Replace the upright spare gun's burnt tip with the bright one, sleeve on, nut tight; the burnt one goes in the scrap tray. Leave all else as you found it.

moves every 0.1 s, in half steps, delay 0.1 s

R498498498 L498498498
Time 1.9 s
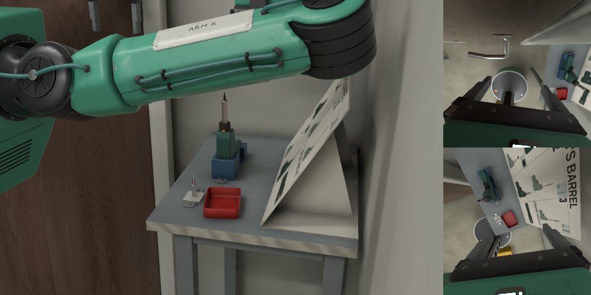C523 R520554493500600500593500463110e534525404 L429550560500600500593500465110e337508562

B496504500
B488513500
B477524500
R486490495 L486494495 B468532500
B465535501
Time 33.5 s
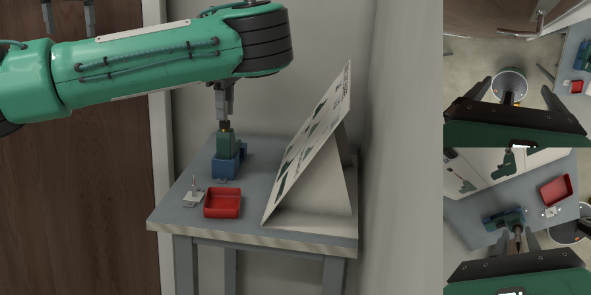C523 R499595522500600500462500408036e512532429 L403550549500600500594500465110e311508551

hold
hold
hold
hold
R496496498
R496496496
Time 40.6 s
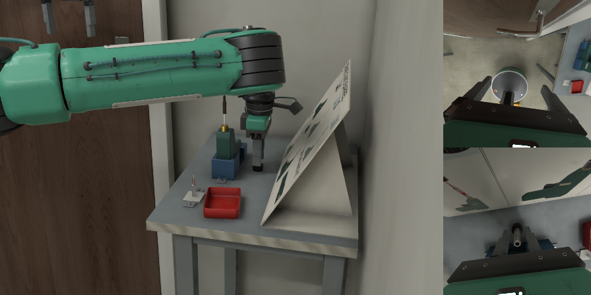C523 R520628530500600500479500402034e511544441 L403550549500600500594500465110e311508551

R496432498
R494418498e498468496
R492404497
R485396493
R477394490
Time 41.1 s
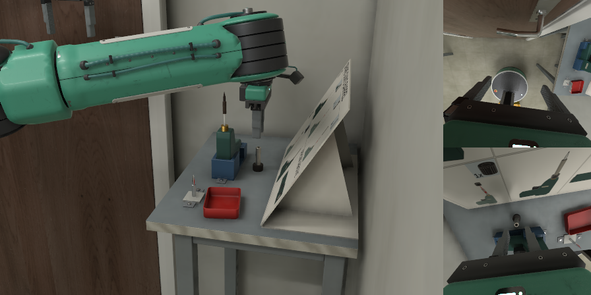C523 R519607530500600500479500402034e511537438 L403550550500600500594500465110e311509551

R469398484
R454404480
R444416474e497466482
R436434471e498476480
R440460473e499486488
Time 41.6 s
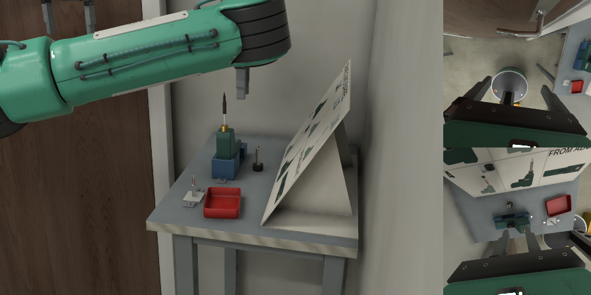C523 R508582525500600501479501402034e511528431 L403550549500600500594500465110e311508551

R454494480e501500492
R471518488e502506498
R485538493
R494544498
R498544498
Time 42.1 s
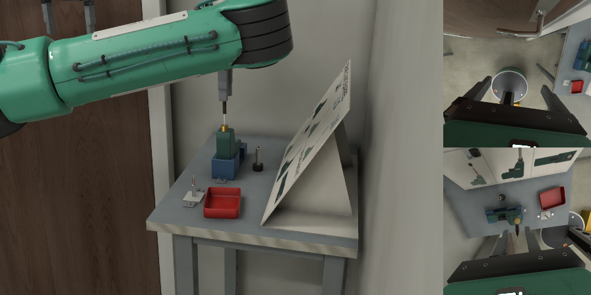C523 R499585521500600500479500402034e511528428 L403550549500600500594500465110e311508551

R498534498
R498518498
R498506500
hold
hold
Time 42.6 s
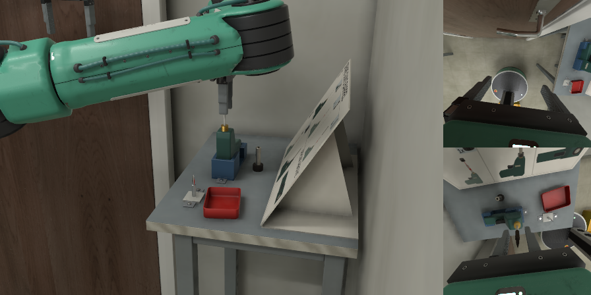C523 R500591522500600500479500402034e512531428 L403550549500600500594500465110e311508551

R498496498500500500466
hold
hold
hold
hold
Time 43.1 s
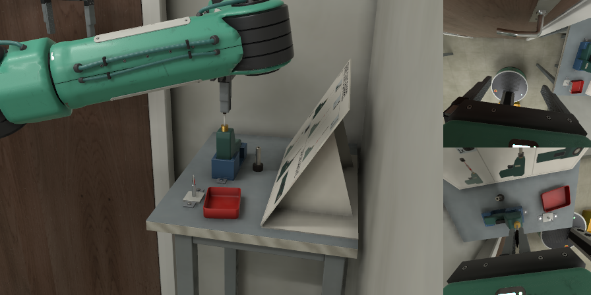C523 R500591521500600500479500402008e512531428 L403550549500600500594500465110e311508551

R498482498
R498464498
R496452498
R496450498
R497458488500504500500
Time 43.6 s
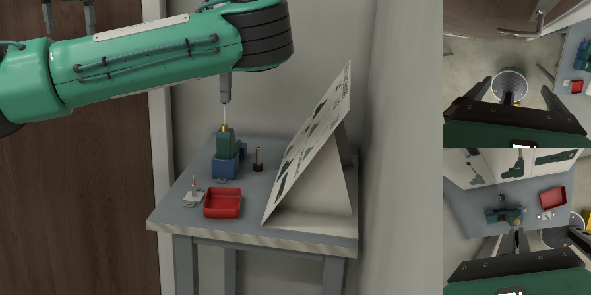C523 R499584521500600500479500402008e511530428 L403550549500600500594500465110e311508551

R498474474502512500500
R496498450506526500500e506506447
R497516430510542499500
R495536416512560501500
R495552414514572505500
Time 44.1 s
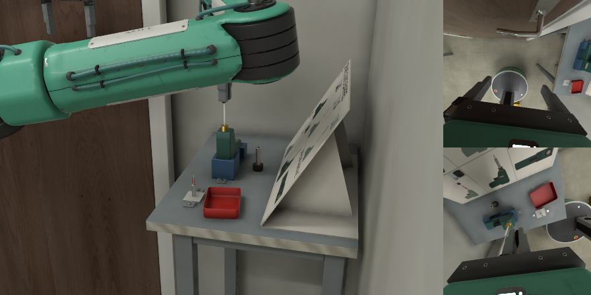C523 R499582509501600506455506411008e512531416 L403550549500600500594500465110e311508551

R494564418517580509500
R494570426519584511500
R495576434519584513500
R496584444519580517500
R497590458517570517500
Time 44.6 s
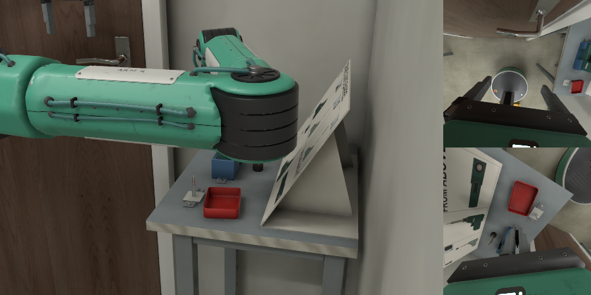C523 R499602489502598522406509468008e510547387 L403550549500600500594500465110e311509551

R496590470513560515500
R497576482509540511500
R497558492504522506500
R498532498502510502500
R498512500
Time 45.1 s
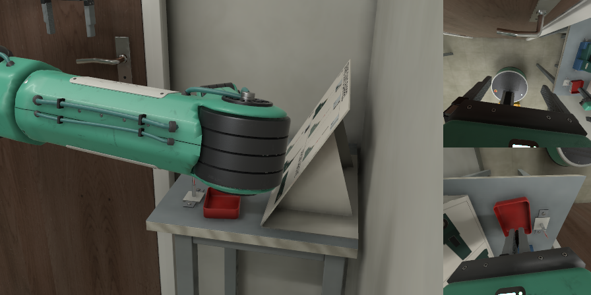C523 R499623483503595530400500508008e505552375 L403550549500600500594500465110e311509551

hold
R498498498
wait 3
R500496500
R502498502
R502500502
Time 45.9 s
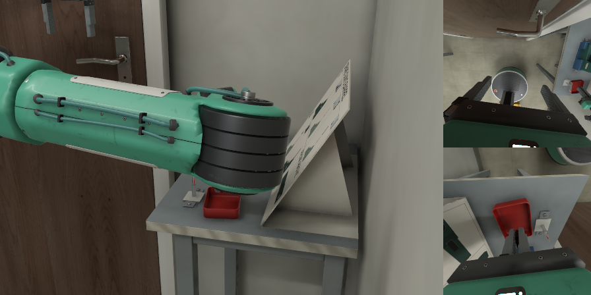C523 R499623483503595530400500509008e506552375 L403550549500600500594500465110e311509551

R500504500
R498508500
R498508498
R498508498
R498508498
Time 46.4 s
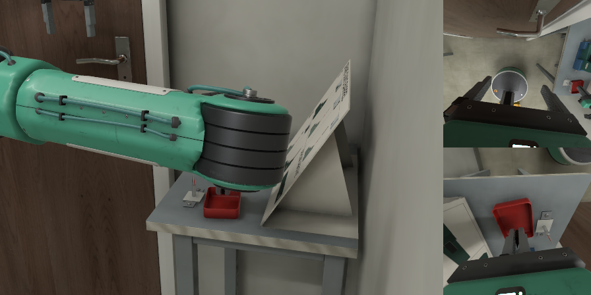C523 R499625484503595530400500508008e506552376 L403550549500600500594500465110e311509551

R498506498
R498506498
R498508500
R498508500
R498508498
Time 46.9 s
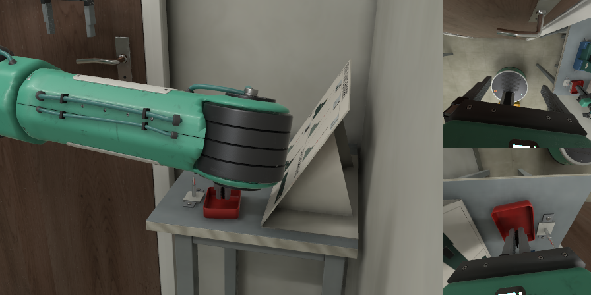C523 R499628484503595530400500509008e506552377 L403550549500600500594500465110e311509551

R498506498
R498506500
R498506500
R498508498
R498508498
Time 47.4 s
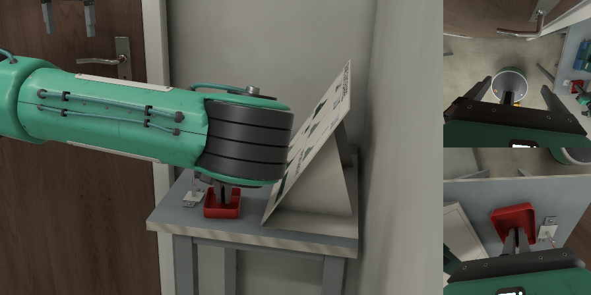C523 R499631484503595530400500509008e507552378 L403550549500600500594500465110e311509551

R498498498
hold
hold
hold
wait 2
R498498498500500500520
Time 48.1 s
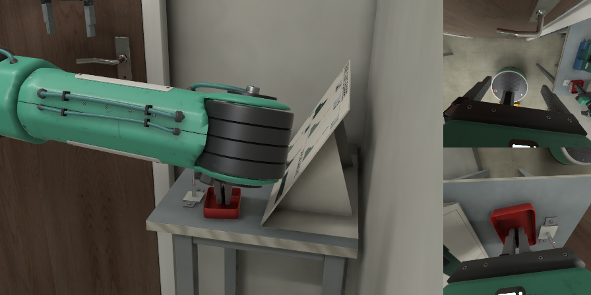C523 R499631484503595530400500509008e507552378 L403550549500600500594500465110e311509551

hold
hold
hold
R498494500
R498478500
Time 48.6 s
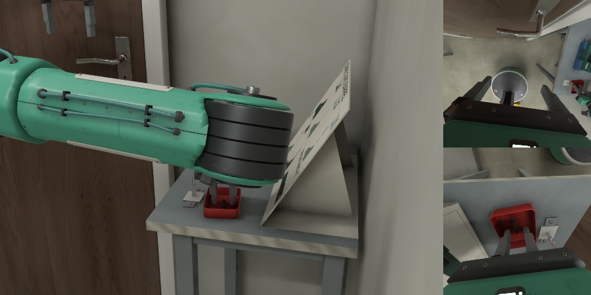C523 R499631484503595530400500509028e507552378 L403550549500600500594500465110e311509551

R496458498500498498500
R494438498498484494500
R492424501491464491500
R480426506485436485500
R467436513480412479500
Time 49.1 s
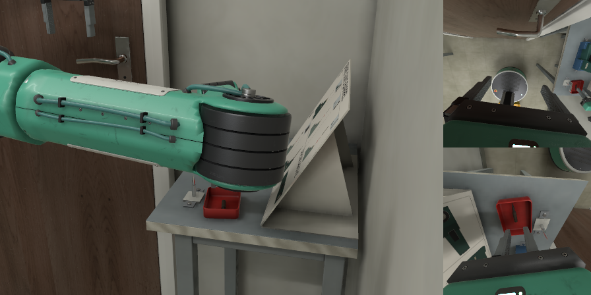C523 R499619484502596528400504495028e506552377 L403550549500600500594500465110e311509551

R453458518476400480500
R446480522477398484500
R446506524477402490500e521474589
R449528520479408494500e515474591
R463546513484428497500
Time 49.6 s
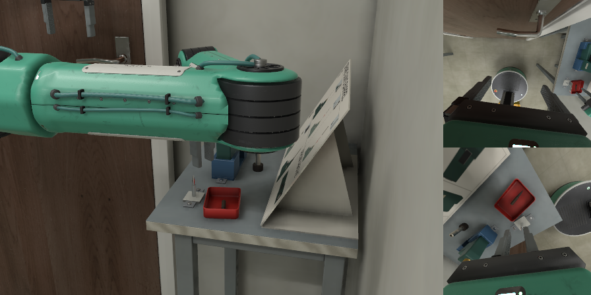C523 R487610489501600509443508418028e512546395 L403550550500600500594500465110e311508551

R480556506490452501500
R492556501496476500500
R496550498
R498542498
R498534500
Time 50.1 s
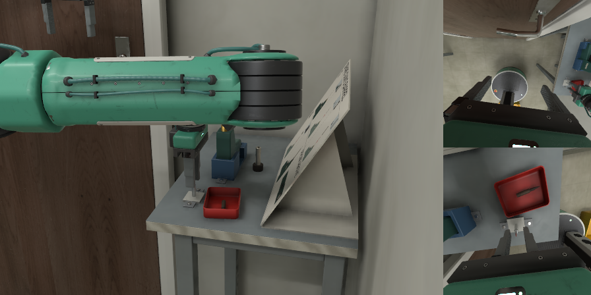C523 R482625491500600500480500402028e514546407 L403550549500600500594500465110e312509551

R498520500
R498508498
R498502498
hold
hold
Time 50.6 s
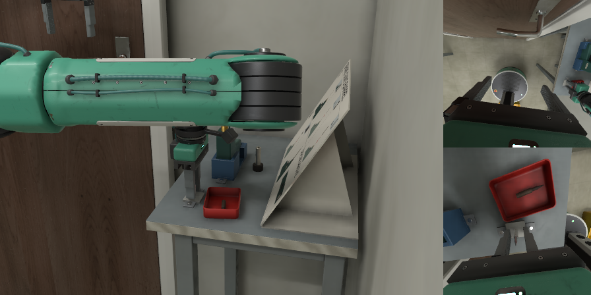C523 R482631491500600500479500402028e514547408 L403550549500600500594500465110e311509551

R498498500500500500472
hold
hold
hold
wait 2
R498494498
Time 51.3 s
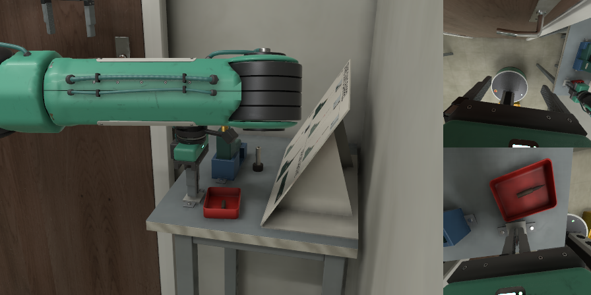C523 R482631492500600500479500402008e514547408 L403550549500600500594500465110e311509551

R498480498
R498464498
R498452498
R498444500
R500430504
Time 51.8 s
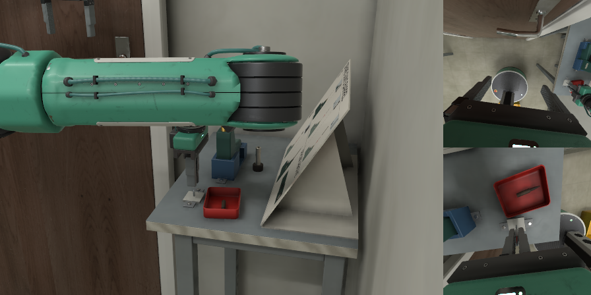C523 R482623492500600500479500402008e514546407 L403550549500600500594500465110e311509551

R500418506e500480496
R505408516e499472510
R512404525
R519406537
R524410544
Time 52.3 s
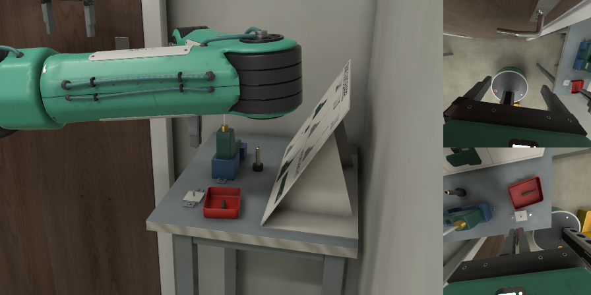C523 R484599496500600500479500402008e513541407 L403550549500600500594500465110e311509551

R528414552
R533422558
R535430565e493462561
R536440569
R533458562
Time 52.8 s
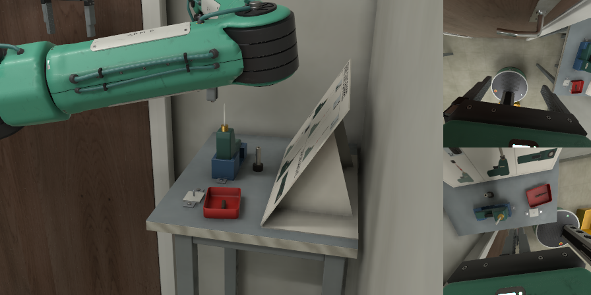C523 R493579512500600500479500402008e513532419 L403550549500600500594500465110e311509551

R526482548
R514504529
R505520514
R500528502
R498526498
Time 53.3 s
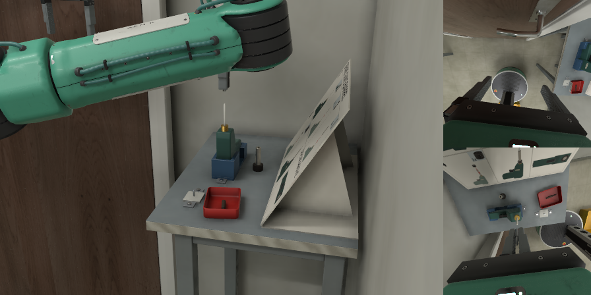C523 R499578522500600500479500402008e511530429 L403550549500600500594500465110e311509551

R498518498
R498508498
hold
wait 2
R496500498
R496504498
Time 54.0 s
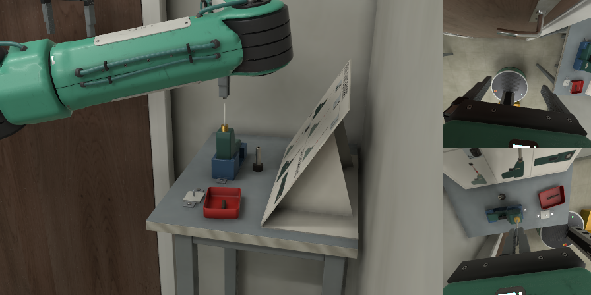C523 R499582522500600500479500402008e512531429 L403550549500600500594500465110e311509551

R496508498
R498508498
R498508498
R498508500
R498508500
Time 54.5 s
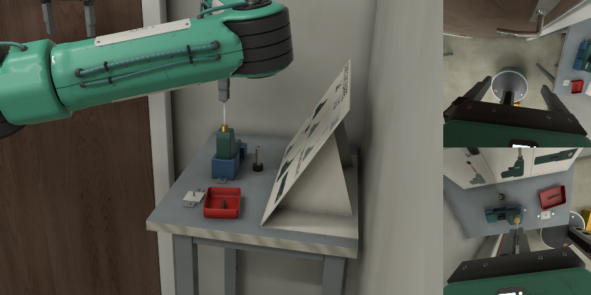C523 R499585522500600500479500402008e512532429 L403550549500600500594500465110e311509551

R498508498
R496508498
R496508498
R498508498e498496506
R498508498
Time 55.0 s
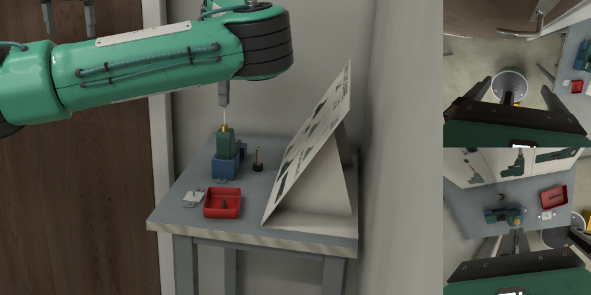C523 R499587522500600500479500402008e512533429 L403550549500600500594500465110e311509551

R496506500
R498508498
R498508498
R498508498
R496506498
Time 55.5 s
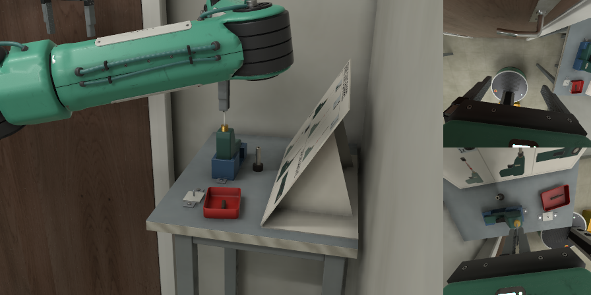C523 R499590522500600500479500402008e512533429 L403550549500600500594500465110e311509551

hold
R498498498
hold
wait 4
R498498500500500500528
hold
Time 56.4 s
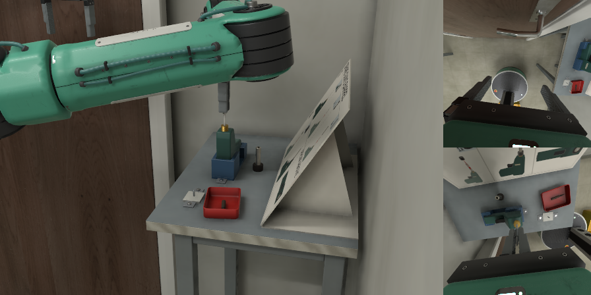C523 R499591522500600500479500402008e512533429 L403550549500600500594500465110e311509551

hold
R496496498
hold
R498480498
R498462498
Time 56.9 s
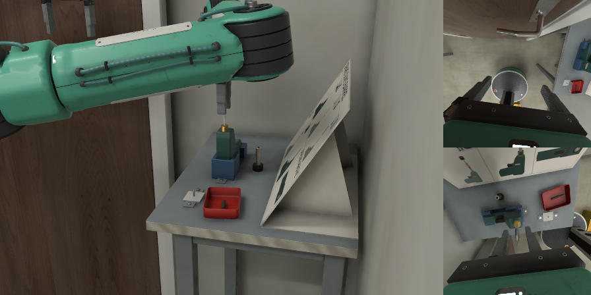C523 R499591522500600500479500402036e512533429 L403550549500600500594500465110e311509551

R498446498
R498438500
R504446502
R512466505
R529494512
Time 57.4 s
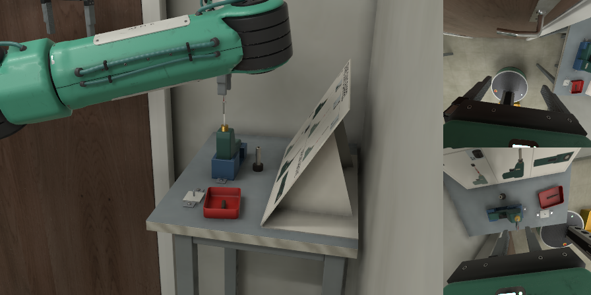C523 R499579522500600500479500402036e511530429 L403550549500600500594500465110e311509551

R548522518
R558550522
R558568524e498516526
R550582520
R541588515
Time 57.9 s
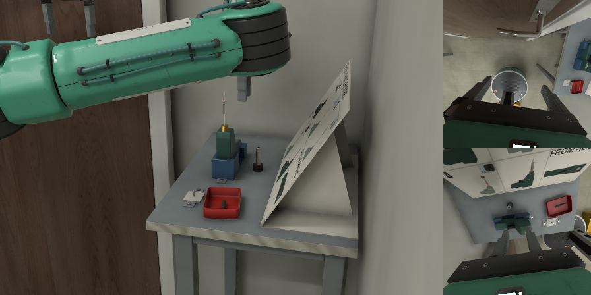C523 R512587527499600500479500402036e511532433 L403550549500600500594500465110e311509551

R531592510
R521592508
R508578505
R502556500
R498530498
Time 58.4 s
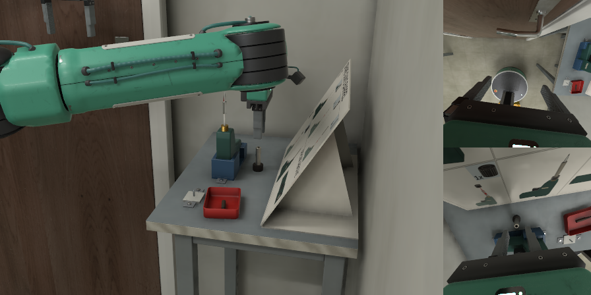C523 R520612530500600500479500402036e511541438 L403550549500600500594500465110e311509551

R498510498
hold
hold
R498510500
R498526500e497504512
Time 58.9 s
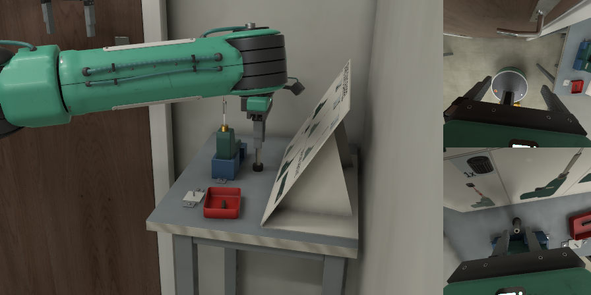C523 R520616530500600500479500402036e511543438 L403550549500600500594500465110e311509551

R498538498
R498540498
R496538500
R496530500
R498516500
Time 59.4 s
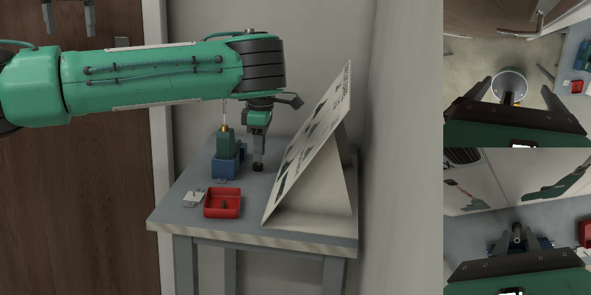C523 R520626530500600500479500402036e511545440 L403550549500600500594500465110e311509551

R498504498
R498498498
hold
hold
hold
R498498498500500500464
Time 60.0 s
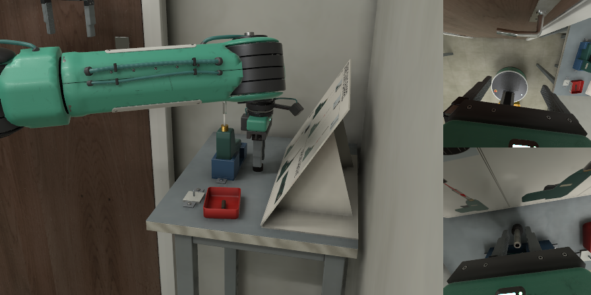C523 R520629530500600500479500402036e511546440 L403550549500600500594500465110e311508551

hold
hold
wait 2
R498496498
R498484498
R498466498
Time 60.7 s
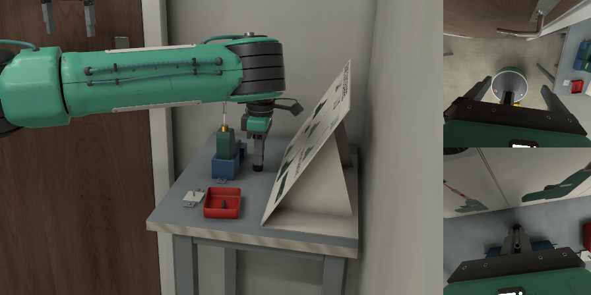C523 R520629530500600500479500402012e511547440 L403550549500600500594500465110e311509551

R494440496
R492414497
R488398495
R481394491e499464490
R475394490e497458490
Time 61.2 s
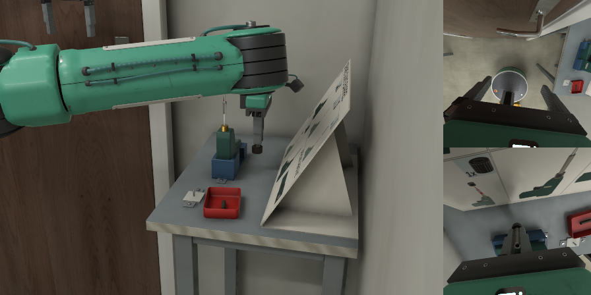C523 R519612530500600500479500402012e511541437 L403550549500600500594500465110e311508551

R471394488
R465396485
R459398483
R454402482
R450406480
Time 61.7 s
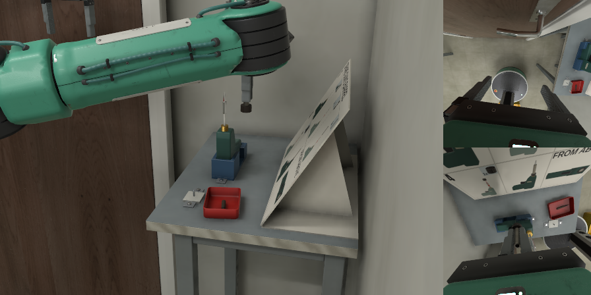C523 R511584526500600500479500402012e511531432 L403550549500600500594500465110e311509551

R450422480
R456444481e496476496
R467472487
R479502492
R490522495
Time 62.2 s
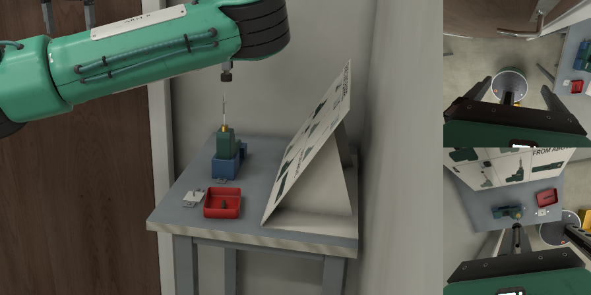C523 R500566522500600500479500402012e510525430 L403550549500600500594500465110e311508551

R496530498
R498524500
R498512498
R496504498
hold
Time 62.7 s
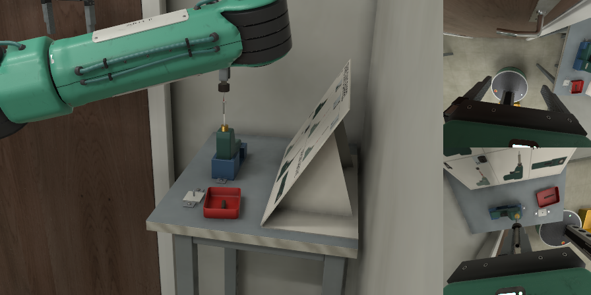C523 R499572522500600500479500402012e511528429 L403550549500600500594500465110e311508551

hold
hold
R498500498
R498504498
R498506498
R498508498
